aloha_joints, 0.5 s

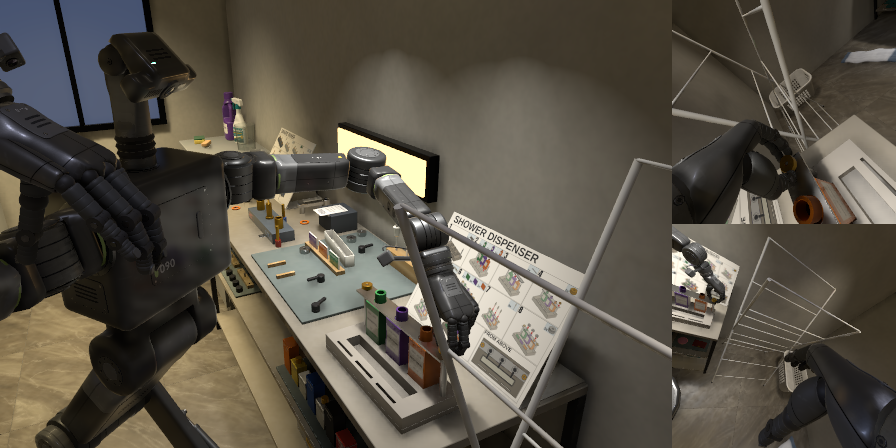R joints 107 67 -39 103 -75 115 -162, 322 -343 548, 0 0 -100, 89 45 0, 96, tips 15 -12 123, 21 106 124, 4 106 125, -13 107 122, -28 104 102. L joints 85 55 -94 100 78 -45 9, 518 202 155, 0 1 -100, -77 64 0, 18, tips 16 -31 124, 23 -65 125, 6 -63 125, -10 -40 57, -21 -40 52. Torso joints 307. Base. Camera 713 -606 736, -43 82 -37, 89 46 -2
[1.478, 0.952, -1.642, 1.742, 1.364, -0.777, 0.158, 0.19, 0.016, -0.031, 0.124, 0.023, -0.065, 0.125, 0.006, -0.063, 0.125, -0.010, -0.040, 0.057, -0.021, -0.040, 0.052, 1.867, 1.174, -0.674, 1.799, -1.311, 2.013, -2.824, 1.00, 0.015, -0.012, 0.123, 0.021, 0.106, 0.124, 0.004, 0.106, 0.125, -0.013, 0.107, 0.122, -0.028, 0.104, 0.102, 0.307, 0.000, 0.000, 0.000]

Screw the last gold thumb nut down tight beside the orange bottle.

[1.389, 0.811, -1.469, 1.361, 1.995, -1.127, -1.082, 0.04, 0.015, -0.041, 0.121, 0.022, -0.059, 0.123, 0.006, -0.058, 0.123, -0.010, -0.043, 0.056, -0.021, -0.041, 0.051, 1.867, 1.174, -0.673, 1.799, -1.311, 2.013, -2.824, 1.00, 0.015, -0.012, 0.123, 0.021, 0.106, 0.124, 0.004, 0.106, 0.125, -0.013, 0.107, 0.122, -0.028, 0.104, 0.102, 0.307, 0.000, 0.000, 0.000]
